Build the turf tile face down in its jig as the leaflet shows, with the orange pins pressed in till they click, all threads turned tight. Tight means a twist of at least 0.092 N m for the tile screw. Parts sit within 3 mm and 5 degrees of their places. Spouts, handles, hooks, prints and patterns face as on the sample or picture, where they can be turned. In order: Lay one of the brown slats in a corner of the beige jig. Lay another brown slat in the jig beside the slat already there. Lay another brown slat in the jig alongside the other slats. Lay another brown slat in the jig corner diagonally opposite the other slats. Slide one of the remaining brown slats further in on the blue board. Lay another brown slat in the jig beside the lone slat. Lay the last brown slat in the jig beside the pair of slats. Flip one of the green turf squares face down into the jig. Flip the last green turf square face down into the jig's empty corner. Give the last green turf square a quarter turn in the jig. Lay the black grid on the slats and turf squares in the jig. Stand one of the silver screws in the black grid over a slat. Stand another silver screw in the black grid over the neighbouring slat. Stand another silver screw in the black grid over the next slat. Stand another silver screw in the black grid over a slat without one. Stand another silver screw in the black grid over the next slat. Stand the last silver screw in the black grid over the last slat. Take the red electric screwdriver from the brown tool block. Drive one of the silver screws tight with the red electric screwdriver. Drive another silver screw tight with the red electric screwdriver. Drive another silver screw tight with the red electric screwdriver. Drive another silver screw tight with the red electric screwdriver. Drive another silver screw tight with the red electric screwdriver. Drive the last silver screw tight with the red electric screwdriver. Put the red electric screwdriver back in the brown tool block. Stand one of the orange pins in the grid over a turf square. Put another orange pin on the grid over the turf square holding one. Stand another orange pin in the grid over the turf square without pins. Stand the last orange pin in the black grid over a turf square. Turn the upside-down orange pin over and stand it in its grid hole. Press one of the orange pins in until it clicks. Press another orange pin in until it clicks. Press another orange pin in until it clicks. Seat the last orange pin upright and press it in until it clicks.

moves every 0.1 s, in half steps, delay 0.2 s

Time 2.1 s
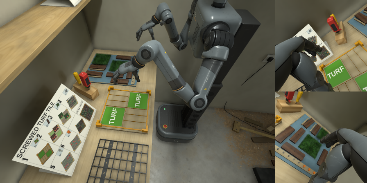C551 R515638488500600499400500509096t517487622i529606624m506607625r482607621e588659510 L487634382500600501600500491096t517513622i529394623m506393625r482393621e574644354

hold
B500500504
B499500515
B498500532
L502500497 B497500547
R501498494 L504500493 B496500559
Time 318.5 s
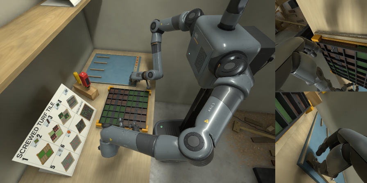C551 R493708447479587544405472510007t517530623i525563625m506544574r487541566e536619496 L487682341498524597423438514094t517508623i529399625m506397625r487460567e545605283

hold
R500500500
Rt500502500i500497500
Rt500504500i500495500
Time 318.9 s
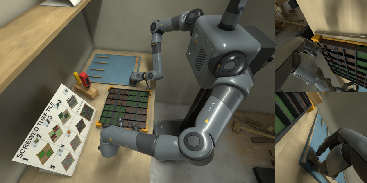C551 R494709447479587544405471510007t517530623i525563625m506544574r487541566e536620496 L487682341498524597423438514094t517508623i529399625m506397625r487460567e545605283

R500500500t500504500
R498500499t500504500i500495500
Rt500504500i499495500
Rt500504500i499495500
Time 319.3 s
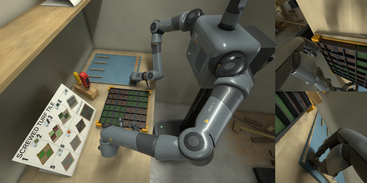C551 R493710447479587544405471510002t517532623i525559625m506544574r487541566e536620496 L487682341498524597423438514094t517508623i529399625m506397625r487460567e545605283

Rt500504500i500498500
Rt501502499i500496498
Rm500500498r500500498
hold
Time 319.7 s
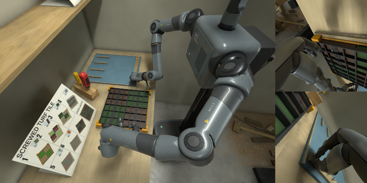C551 R493709447479587544405471510000t516535624i524556626m506544574r487541566e536620496 L487682341498524597423438514094t517508623i529399625m506397625r487460567e545605283

Ri500497499m500500497r500500497
hold
hold
R499498502498500496500
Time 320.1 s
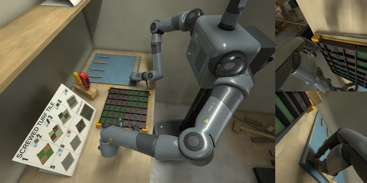C551 R493709447479587544405471510000t516535623i524556625m506544572r487541564e536620496 L487682341498524597423438514094t517508623i529399625m506397625r487460567e545605283

R498498503492500493500
R494496506485500487500
R492496509480500482500
R493492508484500484500
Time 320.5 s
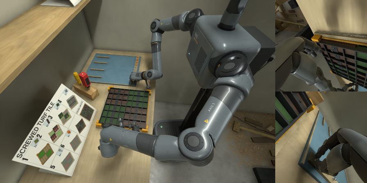C551 R493709447482589541404476511000t516535623i524556625m506544571r487541563e536619497 L487682341498524597423438514094t517508623i529399625m506397625r487460567e545605283

R495488504490500490500
R497484501494500494500
R500482500
R501482498
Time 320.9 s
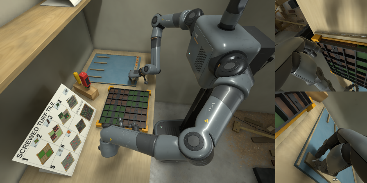C551 R492708449492595532402487513000t517534623i524555625m506544571r487541563e538613502 L487682341498524597423438514094t517508623i529399625m506397625r487460567e545605283

R500488500
R500494500
hold
hold
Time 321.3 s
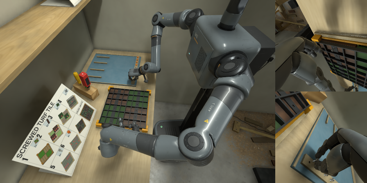C551 R492705448492595531402488513000t517534623i524555625m506544571r487541563e538611503 L487682341498524597423438514094t517508623i529399625m506397625r487460567e545605283

R501484494e494490499
R501468482e489486496
R503462451498500499500e481498485
R506462418497500498500e469516466
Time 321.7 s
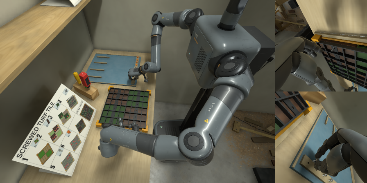C551 R492703448492595531402488513000t517534623i524555625m506544571r487541563e538610503 L487682341498524597423438514094t517508623i529399625m506397625r487460567e545605283

R509472397498500496500e459532446
R508486389498500496500e457542431
R508496387497500498500e460544421
R507498388495500497500e466544415
